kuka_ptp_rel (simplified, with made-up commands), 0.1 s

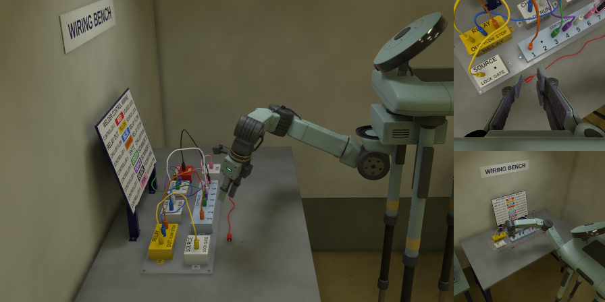R joints 11 112 -79 86 -90 111 103, 727 251 168, 31 -24 -92, -50 -86 6, 28. Torso joints 597. Base. Camera 634 1673 877, 6 -93 -37, -100 -5 -3

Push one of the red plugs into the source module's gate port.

PTP_REL {A1 0.33, A2 0.01, A3 -0.96, A4 -2.14, A5 3.59, A6 -0.70, A7 3.45}
